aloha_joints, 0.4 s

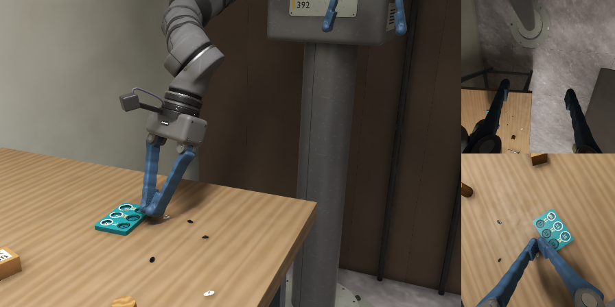R joints 75 0 -89 39 -144 78 39, 762 -50 26, 40 -10 -91, -26 -97 0, 0. L joints 104 48 -82 127 -114 123 -141, 378 174 295, 0 0 -100, 0 100 0, 124. Camera 1295 392 365, -82 -46 -34, -48 87 0
[1.809, 0.839, -1.426, 2.221, -1.985, 2.140, -2.461, 1.00, 1.309, 0.001, -1.549, 0.683, -2.511, 1.362, 0.685, 0.00]

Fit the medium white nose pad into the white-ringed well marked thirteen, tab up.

[1.809, 0.840, -1.425, 2.221, -1.985, 2.139, -2.461, 1.00, 1.319, -0.035, -1.623, 0.639, -2.452, 1.338, 0.742, 0.00]
